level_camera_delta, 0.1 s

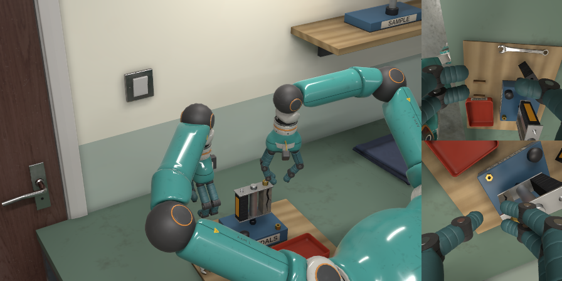R 170 879 1372, -4 100 6, -100 -3 -2, 19, tips 0 -18 145, 12 17 146, -12 18 146. L -38 851 1197, 0 100 0, -44 0 90, 45, tips 0 32 129, 12 -30 131, -12 -30 131. Base. Camera 1962, -1 49 87, 100 1 0

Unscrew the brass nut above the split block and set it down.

R491500508497549501494t500505499i500496499m500497499 L500500500500500500501t500500500i500499500m500499500 B500500500
